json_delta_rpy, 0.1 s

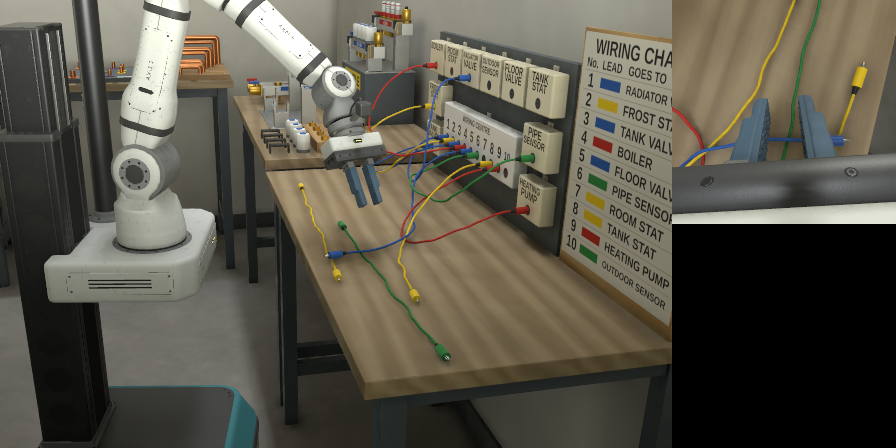R 509 -184 121, 28 -49 -82, -87 -50 0, 23. Base. Camera 417 -1463 526, 2 94 -33, 100 -2 0

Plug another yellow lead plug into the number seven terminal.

{"arm": {"position": {"x": -11.9, "y": -12.6, "z": -10.1}, "rotation": {"roll": -0.4, "pitch": -0.1, "yaw": -4.3}}}
